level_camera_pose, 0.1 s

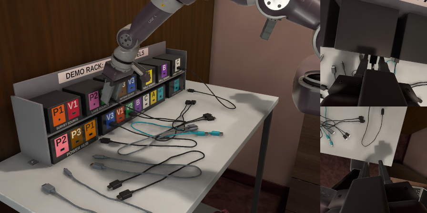R 417 197 1242, -29 96 5, 20 1 98, 29. L -162 351 945, -35 91 23, 54 0 84, 32. Base. Camera 490, 0 38 93, 100 -1 0
R604549560471596505520501598029 L459588486465591523554500584032 B500500500

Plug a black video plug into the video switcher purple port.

R604549561 L461586486465591523554500584032
